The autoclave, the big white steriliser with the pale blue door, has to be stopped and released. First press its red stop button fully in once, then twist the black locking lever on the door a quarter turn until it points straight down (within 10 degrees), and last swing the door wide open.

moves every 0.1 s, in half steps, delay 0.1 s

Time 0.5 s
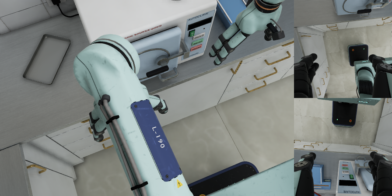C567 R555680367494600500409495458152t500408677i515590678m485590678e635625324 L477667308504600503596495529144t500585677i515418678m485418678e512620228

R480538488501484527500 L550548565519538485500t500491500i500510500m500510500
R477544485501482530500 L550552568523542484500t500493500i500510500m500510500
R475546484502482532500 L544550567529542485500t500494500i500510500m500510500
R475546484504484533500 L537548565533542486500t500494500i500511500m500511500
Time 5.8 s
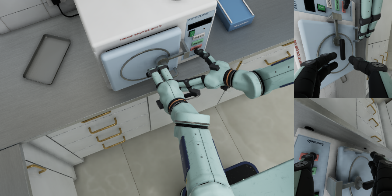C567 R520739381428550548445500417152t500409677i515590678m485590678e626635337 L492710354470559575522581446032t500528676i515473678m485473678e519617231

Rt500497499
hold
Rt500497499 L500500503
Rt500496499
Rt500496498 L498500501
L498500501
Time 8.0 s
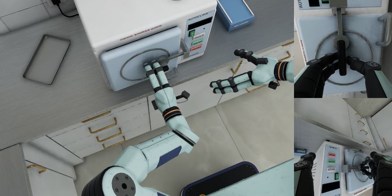C567 R559722372432564535446488417152t500408676i515590678m485590678e666622315 L486719370462502592501600498004t500514677i515488678m485488678e466656260

R523484507495500497500 Lt500495500i500506500m500506500
R521486506495500497500 L497502500503500500500i500502500m500502500
R519486505496500498500 L497502500503500497500t500491496i500507497m500507497
R515488503496500498500 L500504500505500493500t500482491i500514493m500514493
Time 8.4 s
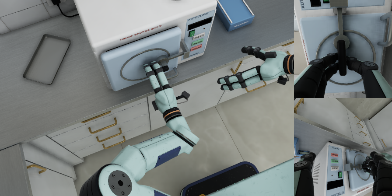C567 R563719373433566533445486417152t500408676i515590678m485590678e672622312 L485719370462500592501600500000t500509676i515492678m485492678e465659261

R510492502 L501508502507500484500t500475486i500520490m500520490
L501514502510500477500i500518491m500518491
L504518499511500473500t500478487
L504524499514500466500
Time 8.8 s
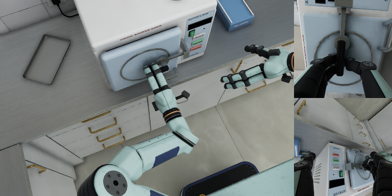C567 R564718373433567533445486418152t500408676i515590678m485590678e673622312 L486721371462499593519598508000t500503674i515496676m485494676e461664262

L506530501514500463500
L508530501515500462500i500518491
L511530504515500462500m500520491e468574505
L514528504515500462500e468578505
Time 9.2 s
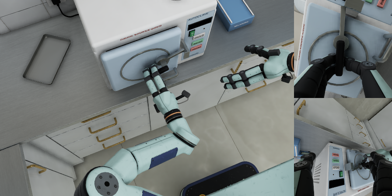C567 R564718373433567533445486417152t500408676i515590678m485590678e673622312 L487725371462500592541590517000t500503674i515496676m485494676e456675262

L517526505515500462500
L519526505515500462500
L521524506515500462500
L523522507515500462500
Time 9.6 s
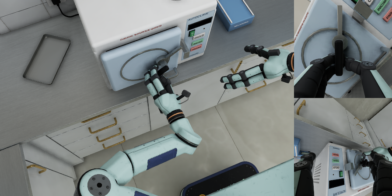C567 R564718373433567533445486418152t500408676i515590678m485590678e673622312 L489729372462500592563573527000t500503674i515495676m485494677e451689263

L525520508515500462500
L529518510515500462500
L530514509515500462500
L532512511515502462500t500486492i500514494m500515494
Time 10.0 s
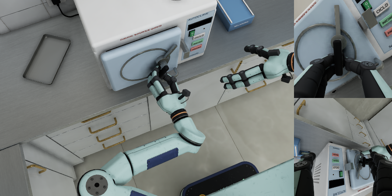C567 R564718373433567533445486418152t500408676i515590678m485590678e673622312 L493731374461500592580549534000t500502674i515494676m485494677e449703265

L533508512517502463500t500492495i500510496m500510496
L536506512517500463500t500498498i500505498m500506498
L536504512515500465500t500503501i500501500m500502500
L536500512515500465500t500505501i500501500m500501500
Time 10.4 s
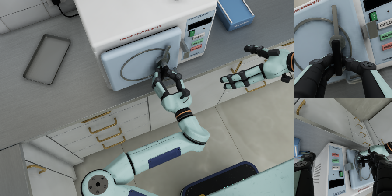C567 R564718373433567533445486418152t500408676i515590678m485590678e673622312 L497732376462500592590522538000t500504674i515490678m485491678e449718267

L533496512515500467500
L527496511511500473500t500497498i500511496m500511496
L522496508506502482500t500485492i500521491m500521491
L517498505504502492500t500477487i500528487m500528487
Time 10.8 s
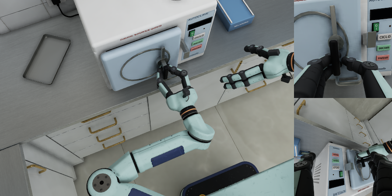C567 R564718373433567533445486418152t500408676i515590678m485590678e673622312 L500732377461500592592500539000t500499670i515489678m485489678e451728269

hold
Lt500489494i500522490m500523490
Lt500487493i500524489m500524489
hold
hold
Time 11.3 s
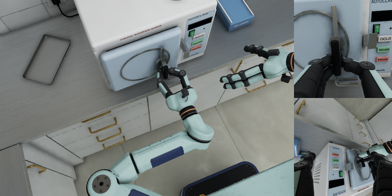C567 R563718373433567533445486418152t500408676i515590678m485590678e673622312 L500732377462500592592500538000t500496670i515490678m485490678e450728268

R507502502
hold
hold
hold
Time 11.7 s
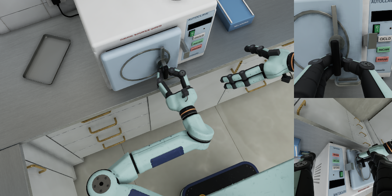C567 R564718373433567533445486418152t500408676i515590678m485590678e674622312 L500732377462500592592500538000t500496670i515490678m485490678e450728268

L518498501500508500500
L519498498500518500500
L518498491500526500500
L517498483500532500500
